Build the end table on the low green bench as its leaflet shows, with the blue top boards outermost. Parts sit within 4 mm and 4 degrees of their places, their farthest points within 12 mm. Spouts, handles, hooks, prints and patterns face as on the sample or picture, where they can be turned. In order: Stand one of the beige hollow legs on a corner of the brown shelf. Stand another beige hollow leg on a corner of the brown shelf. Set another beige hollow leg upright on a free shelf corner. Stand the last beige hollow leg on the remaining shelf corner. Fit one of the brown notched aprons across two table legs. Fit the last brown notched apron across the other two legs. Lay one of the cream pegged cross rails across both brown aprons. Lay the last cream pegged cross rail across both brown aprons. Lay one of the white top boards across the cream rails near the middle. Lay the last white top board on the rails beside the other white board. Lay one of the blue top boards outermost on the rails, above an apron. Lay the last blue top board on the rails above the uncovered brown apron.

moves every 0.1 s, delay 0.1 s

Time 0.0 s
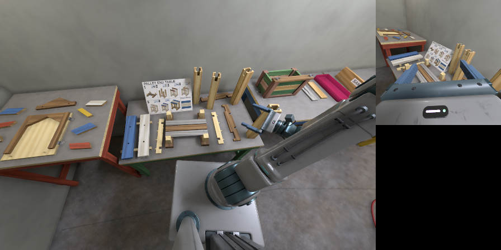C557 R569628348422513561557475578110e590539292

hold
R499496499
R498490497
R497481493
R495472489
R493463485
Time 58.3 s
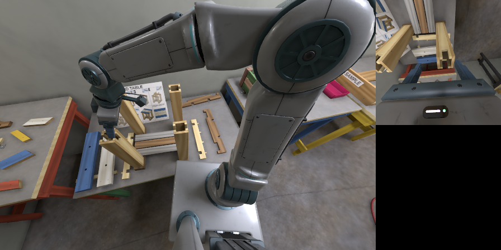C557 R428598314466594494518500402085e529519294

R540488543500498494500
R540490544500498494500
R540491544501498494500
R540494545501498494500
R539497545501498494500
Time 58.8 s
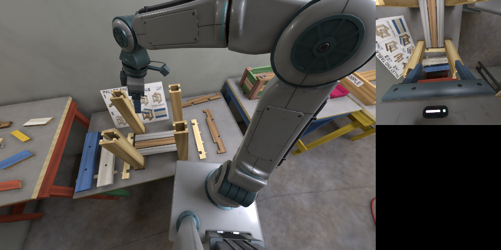C557 R448591336477597493521498402085e538521298

R539500545501498494500
R539503545501498495497
R538506546501498495500
R538509547502498495500
R536512546502499495500
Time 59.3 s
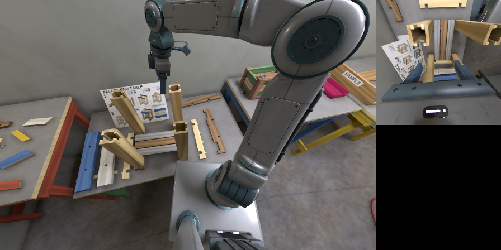C557 R468591359486599493525497403082e544525308

R535515545502499495500
R533519545501499495500e509519528
R532523545501498496500e509521529
R531527543502499496500e508521527
R529529542502499496500
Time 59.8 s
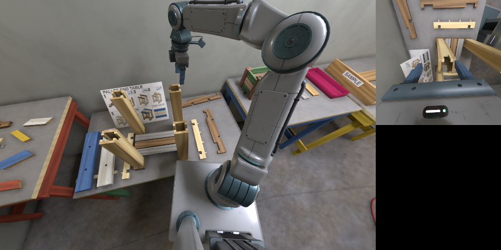C557 R486600383494600495527497404082e549534321

R527532541502499497500
R526535541502499497500
R525538538502499497500
R523540537502499497500
R521542536502499497500
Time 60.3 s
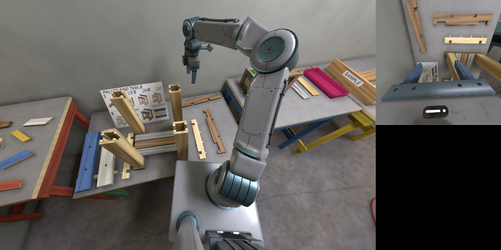C557 R500616404500600497529498404082e551546335

R520543534502499497500
R518545532
R517547531502500498500e499535523
R515549530502500498500e498537522
R514550528502499497500e496537520
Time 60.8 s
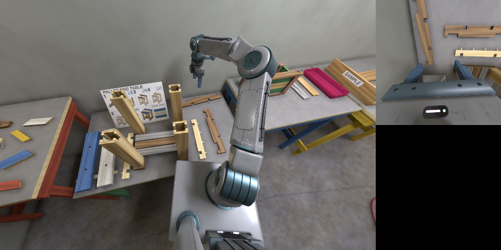C557 R510639421504600500530498405082e551562347

R513550527
R512551525502499498500
R511552523502500498500
R509553521502500497500
R508552518501499497500
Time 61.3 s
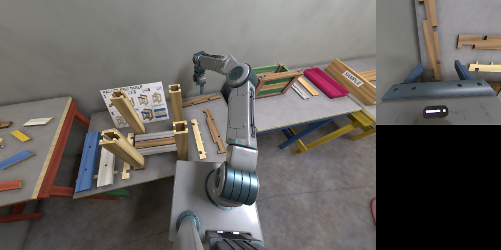C557 R517668435508600502531499405082e545587358

R506549514501499497500
R505538509
R503526505502500498500
R501512502
hold
